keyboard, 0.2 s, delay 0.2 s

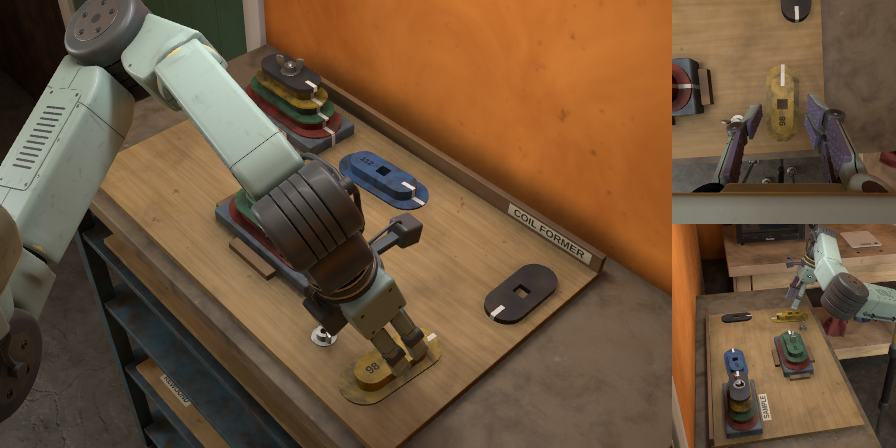R 53 656 512, 31 92 24, 62 0 -79, 56. Base. Camera 739, 0 69 72, 100 0 0

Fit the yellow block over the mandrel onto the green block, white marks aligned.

> d2 f18 w2
